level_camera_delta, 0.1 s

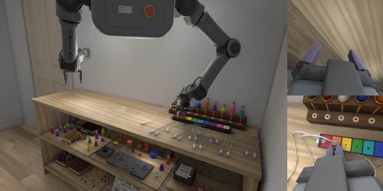R 275 424 1053, 13 81 57, 97 0 -22, 10. L -510 273 1263, 0 100 0, 98 0 21, 94. Base. Camera 479, 1 28 96, 100 -3 0

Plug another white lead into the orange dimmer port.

R499508499499500500490 L500500500 B500500500
